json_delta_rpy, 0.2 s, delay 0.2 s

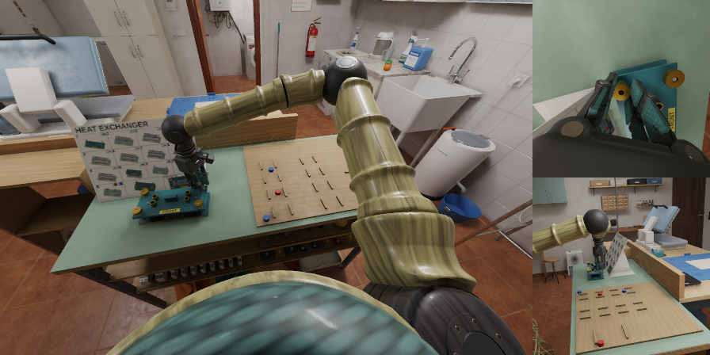R 653 62 90, 0 -1 -100, -76 65 0, 24. Base. Head -19 46. Camera 126 -27 597, 66 -23 -71, -33 -94 0

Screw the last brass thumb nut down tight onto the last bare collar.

{"arm": {"rotation": {"roll": 0.0, "pitch": 0.3, "yaw": -22.2}, "grip": 0.17}}
